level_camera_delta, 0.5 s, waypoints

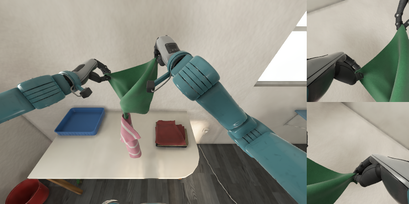R 18 161 412, -18 62 76, -14 -78 61, 0, tips 15 46 121, 21 55 126, 4 54 124. L -187 241 422, 38 71 59, 2 63 -77, 0, tips 17 -44 122, 21 -55 125, 4 -51 123. Base. Head 0 42. Camera 1011, 0 67 74, 100 0 0

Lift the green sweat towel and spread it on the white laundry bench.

R504517507498502499500t506530482i498475486m501490494 L486470499514497518500t504468481i498526487m501508495 B500500500
